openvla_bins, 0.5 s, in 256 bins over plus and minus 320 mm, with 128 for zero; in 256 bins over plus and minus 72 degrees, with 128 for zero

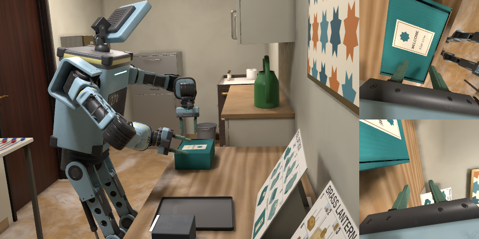R 32 120 1698, 97 24 -1, 23 -95 -21, 49. L 45 59 1921, 4 99 11, -99 3 12, 55. Base. Camera 612, -6 -98 -21

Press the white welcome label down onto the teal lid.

128 128 128 128 128 128 140 145 99 171 122 112 128 185 128 128 128
